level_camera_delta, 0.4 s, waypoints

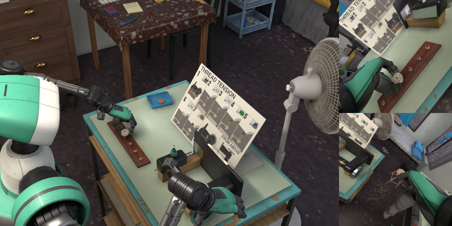R 122 872 614, 0 100 0, 87 0 50, 96, tips 15 -12 123, 21 106 124, 4 106 125, -13 107 122, -28 104 102. L -186 1167 1254, 1 100 0, -98 1 -18, 25, tips 15 -27 124, 24 -69 125, 7 -67 125, -10 -40 59, -21 -40 54. Base. Camera 1222, 0 65 76, 100 0 0

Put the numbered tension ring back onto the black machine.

R500500500 L529420472499501500485t501488497i499507498m500504499r500500498l500499498 B500499500
